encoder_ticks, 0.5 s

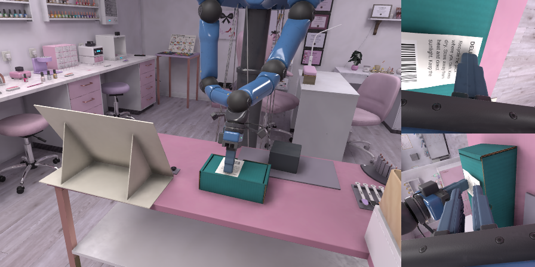R joints -38 -1 96 -56 -48 -28, 564 -5 125, 94 -4 -35, -35 2 -94, 16. L joints -16 47 40 -5 -67 -75, 737 43 87, 35 -2 -94, 94 -4 35, 0. Torso joints 708. Base. Camera 1536 164 546, -89 -25 -39, -28 96 4
1610,2041,3142,1412,1505,1727,16,1863,2580,2506,1989,1284,1194,0,708,0,0,2048

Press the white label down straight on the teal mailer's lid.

1630,1998,3210,1439,1506,1687,16,1857,2508,2644,1988,1219,1195,0,708,0,0,2048
